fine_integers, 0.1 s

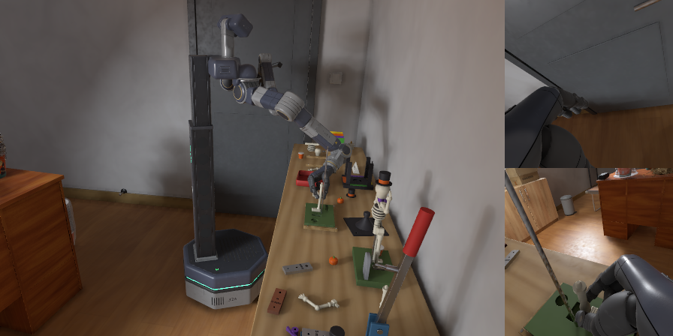R 277 -656 83, -15 -71 -69, -98 17 4, 2, tips 15 34 125, 16 58 126, 7 45 64, -10 43 57, -22 42 52. L 311 345 331, 6 -5 -100, 5 -100 6, 96, tips 15 12 123, 21 -106 124, 4 -106 125, -13 -107 122, -28 -104 102. Base. Camera -265 -1778 648, 22 91 -35, 97 -23 1
27737,-65607,8319,15722,-18387,6350,206,1486,3444,12474,1635,5768,12571,686,4532,6364,-973,4310,5661,-2171,4168,5158,31126,34462,33084,30844,822,867,9600,1501,1197,12309,2111,-10564,12424,396,-10617,12530,-1257,-10691,12154,-2815,-10436,10223,0,0,0

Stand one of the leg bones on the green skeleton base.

28013,-65192,8531,15163,-17653,6791,0,1531,4104,12329,1679,5241,12416,686,4435,6660,-972,4198,5920,-2120,4071,5306,31131,34477,33061,30840,825,848,9600,1500,1195,12310,2112,-10563,12425,396,-10616,12531,-1257,-10692,12153,-2816,-10435,10223,3,-11,0
